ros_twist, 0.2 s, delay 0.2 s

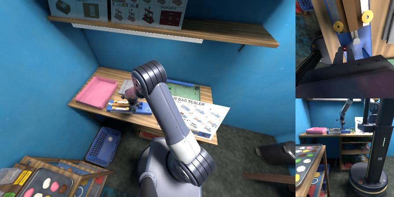R 362 372 863, 1 0 -100, 99 16 1, 13. Base. Head 14 56. Camera 10 172 1605, 54 13 -83, 24 -97 0

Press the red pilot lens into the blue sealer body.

twist: {linear: {x: -0.002, y: -0.002, z: -0.031}, angular: {x: 0.00, y: 0.00, z: 0.00}}
gripper: {position: 0.000}
cmd_vel: {linear: {x: 0.000, y: 0.000}, angular: {z: 0.00}}
head: {pan: 0.00, tilt: 0.00}
